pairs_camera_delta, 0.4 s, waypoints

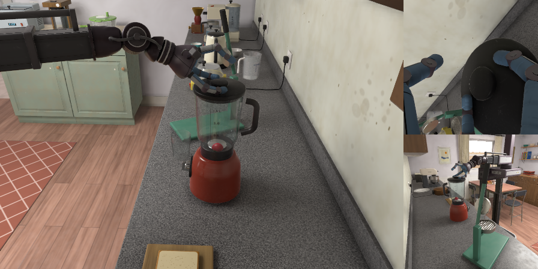R 54 -156 848, 88 31 35, -44 80 40, 82, tips 0 -52 146, 45 17 146, -44 18 146. Camera 692, 1 -86 -51

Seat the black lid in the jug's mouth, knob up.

position x=+4 y=-10 z=-5 rotation rx=+0.5 ry=+1.6 rz=-2.7 grip=+24 thumb thumb_x=+0 thumb_y=+0 thumb_z=+0 index index_x=+3 index_y=+27 index_z=+0 middle middle_x=-6 middle_y=+27 middle_z=-1
